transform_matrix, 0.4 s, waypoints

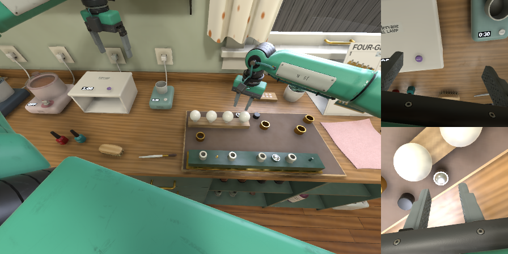R 623 -38 937, 0 0 -100, 17 99 0, 39. L 556 468 1119, 0 0 -100, 0 -100 0, 110. Base. Camera 127 26 1366, 58 20 -79, 32 -95 0
right matrix: -0.985 0.171 -0.003 0.623 0.171 0.985 0.002 -0.038 0.003 0.002 -1.000 0.937; gripper: 0.039
left matrix: 1.000 0.000 -0.002 0.556 0.000 -1.000 -0.002 0.468 -0.002 0.002 -1.000 1.119; gripper: 0.110
base: 0.000 0.000 0.000

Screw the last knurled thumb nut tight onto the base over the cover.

right matrix: -0.986 0.164 0.010 0.619 0.164 0.986 -0.004 -0.043 -0.010 -0.002 -1.000 0.886
left matrix: 1.000 0.000 -0.003 0.555 0.000 -1.000 -0.001 0.468 -0.003 0.001 -1.000 1.119
